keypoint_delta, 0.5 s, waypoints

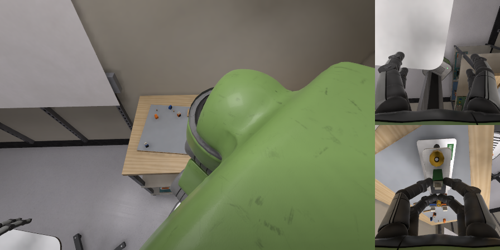R 292 648 420, -24 97 11, -43 0 -90, 18, tips 18 -16 147, 18 18 147, -18 7 143, -18 -7 143. L -581 591 -70, 0 100 0, 5 0 100, 126, tips 18 74 147, 18 -74 147, -18 -74 147, -18 74 147. Base. Head -56 55. Camera 793, 0 82 57, 100 0 0

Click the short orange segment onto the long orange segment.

R461465517531500532481500492t500483500i500517500m500524503r500476503 L500500500500500500500500500 B500500500
